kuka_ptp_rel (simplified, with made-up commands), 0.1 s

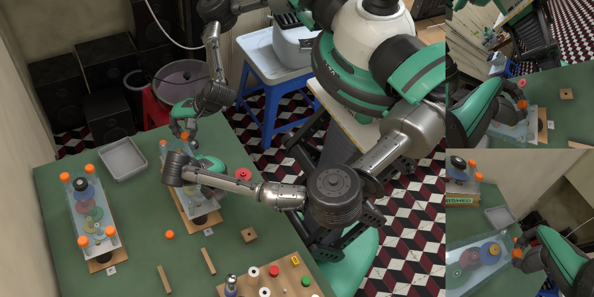R joints 59 42 -77 117 32 -112 121, 427 -166 144, 1 1 -100, 57 -82 0, 19, tips 15 30 125, 24 63 126, 7 63 126, -10 41 66, -22 40 59. L joints 81 22 -94 71 119 -87 -105, 428 37 143, -1 0 -100, 87 49 -1, 17, tips 15 -30 124, 24 -62 125, 6 -63 125, -10 -40 65, -21 -39 59. Torso joints 326. Base. Camera 664 627 1085, -26 -58 -77, -91 41 0

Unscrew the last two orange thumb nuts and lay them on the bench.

R: PTP_REL {A1 -0.01, A2 0.07, A3 0.01, A4 0.06, A5 0.00, A6 0.02, A7 0.01}
R: GRIP(0.8)
R: SET_thumb({thumb_x 1.0, thumb_y 11.3, thumb_z -3.7})
R: SET_index({index_x -0.9, index_y -4.3, index_z -1.1})
R: SET_middle({middle_x 0.0, middle_y -4.9, middle_z -2.0})
R: SET_ring({ring_x 0.0, ring_y -0.1, ring_z -2.5})
R: SET_little({little_x -0.2, little_y 0.0, little_z -2.0})
L: PTP_REL {A1 0.02, A2 -0.01, A3 -0.01, A4 0.04, A5 0.00, A6 0.02, A7 0.05}
L: GRIP(0.5)
L: SET_middle({middle_x 0.1, middle_y 1.1, middle_z -0.3})
